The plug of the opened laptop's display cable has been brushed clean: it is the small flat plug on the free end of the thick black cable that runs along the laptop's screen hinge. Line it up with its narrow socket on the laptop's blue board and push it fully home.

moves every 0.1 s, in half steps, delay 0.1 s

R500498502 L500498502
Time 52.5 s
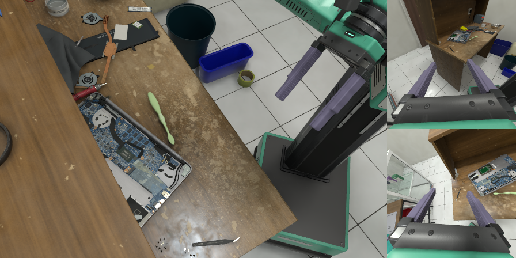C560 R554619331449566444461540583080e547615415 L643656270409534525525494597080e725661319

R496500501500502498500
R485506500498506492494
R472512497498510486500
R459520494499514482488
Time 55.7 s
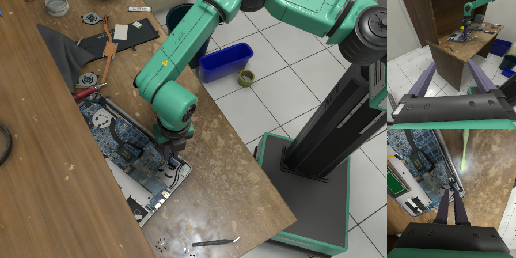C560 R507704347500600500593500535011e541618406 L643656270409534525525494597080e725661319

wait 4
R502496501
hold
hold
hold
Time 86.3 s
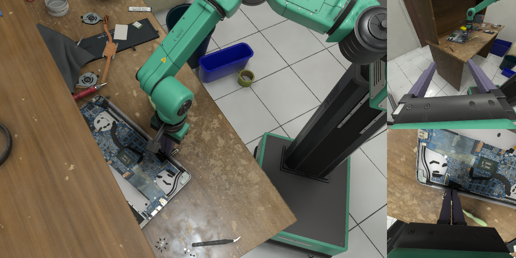C560 R504713355498600497414499552002e542617407 L643656270409534525525494597080e725661319

R496498491500512500500
R496500491500510500500
R499502494500506500500
R501502498
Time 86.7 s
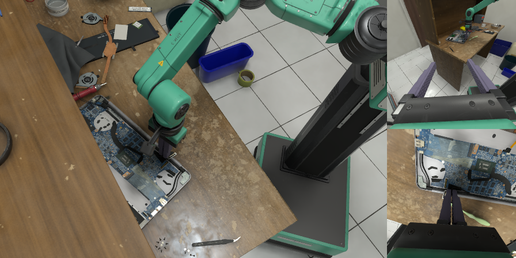C560 R503713352498600498419500558002e541618405 L643656270410534525525494597080e725661319

hold
R502498501500500500510
R502498501500500500506
hold
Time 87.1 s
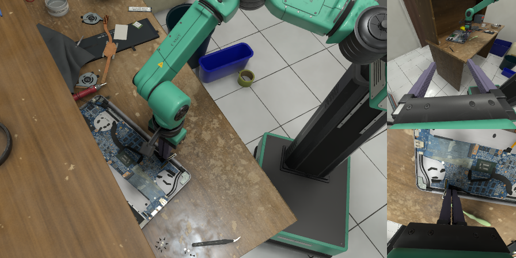C560 R503713352498600498419500559005e541618405 L643656270410534525525494597080e725661319

hold
hold
hold
hold
hold
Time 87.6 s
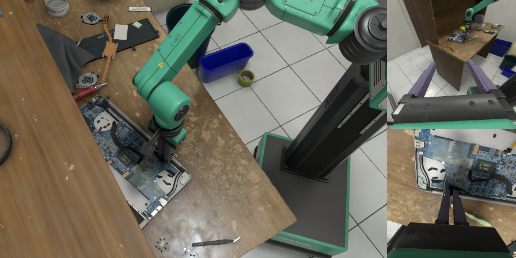C560 R503713352498600498419500559007e541618405 L643656270409534525525494597080e725661319

R500498502500500500506
hold
R502496501
hold
R502498501499500502506
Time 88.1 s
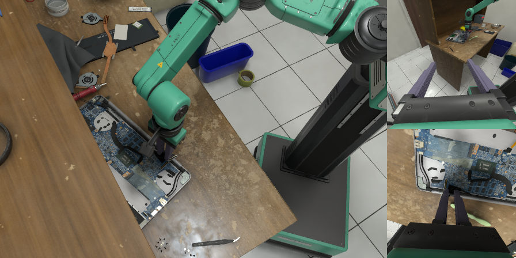C560 R503713352498600498419500559013e541618405 L643656270410534525525494597080e725661319

hold
R502498501500500500500
hold
hold
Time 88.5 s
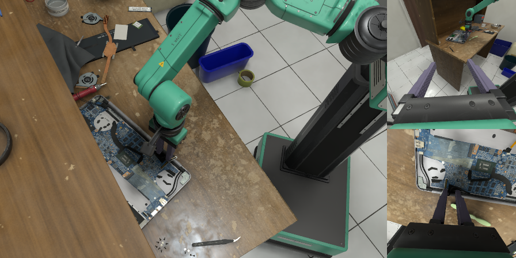C560 R503713352498600498419499559019e541618405 L643656270409534525525494597080e725661319

hold
hold
hold
hold
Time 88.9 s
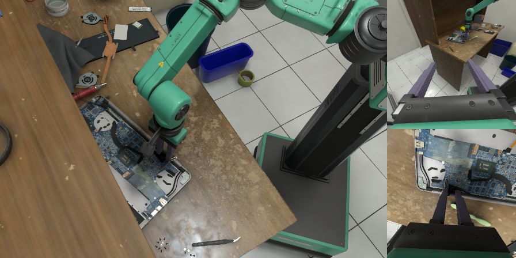C560 R503713352498600498419499559019e541618405 L643656270409534525525494597080e725661319

R500490502
R500484502500502500500
R502488500505512503500
R504492501508526506503
